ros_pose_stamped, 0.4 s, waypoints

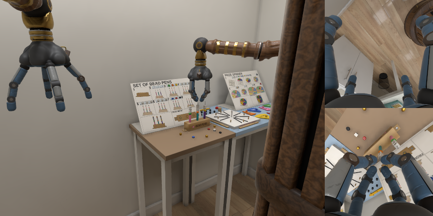R 593 -110 979, 1 0 -100, 99 15 1, 19, tips 0 -19 178, 20 0 179, 0 20 178, -20 0 179. L 420 572 1090, 0 0 -100, 26 -97 0, 195, tips 0 110 179, 110 0 179, 0 -110 179, -110 0 179. Base. Camera -261 470 1225, 89 -37 -28, -39 -92 -2
right_pose: {position: {x: 0.5935, y: -0.1096, z: 0.9792}, orientation: {x: 0.651, y: 0.759, z: 0.003, w: 0.002}}
right_gripper: {position: 0.0194}
right_thumb: {thumb_x: 0.0000, thumb_y: -0.0192, thumb_z: 0.1783}
right_index: {index_x: 0.0197, index_y: 0.0003, index_z: 0.1787}
right_middle: {middle_x: 0.0000, middle_y: 0.0198, middle_z: 0.1785}
right_ring: {ring_x: -0.0198, ring_y: -0.0004, ring_z: 0.1787}
left_pose: {position: {x: 0.4200, y: 0.5721, z: 1.0902}, orientation: {x: -0.991, y: -0.132, z: 0.001, w: 0.000}}
left_gripper: {position: 0.1954}
left_thumb: {thumb_x: 0.0000, thumb_y: 0.1097, thumb_z: 0.1788}
left_index: {index_x: 0.1098, index_y: 0.0000, index_z: 0.1788}
left_middle: {middle_x: 0.0000, middle_y: -0.1098, middle_z: 0.1788}
left_ring: {ring_x: -0.1098, ring_y: 0.0000, ring_z: 0.1788}
base: {forward: 0.0000, left: 0.0000, turn_left: 0.000}

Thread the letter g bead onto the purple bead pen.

right_pose: {position: {x: 0.5447, y: -0.1388, z: 0.9580}, orientation: {x: 0.735, y: 0.678, z: 0.001, w: 0.002}}
right_gripper: {position: 0.0201}
right_thumb: {thumb_x: 0.0000, thumb_y: -0.0194, thumb_z: 0.1783}
right_index: {index_x: 0.0203, index_y: 0.0004, index_z: 0.1788}
right_middle: {middle_x: 0.0000, middle_y: 0.0204, middle_z: 0.1785}
right_ring: {ring_x: -0.0204, ring_y: -0.0003, ring_z: 0.1787}
left_pose: {position: {x: 0.4192, y: 0.5720, z: 1.0905}, orientation: {x: -0.991, y: -0.132, z: 0.001, w: 0.001}}
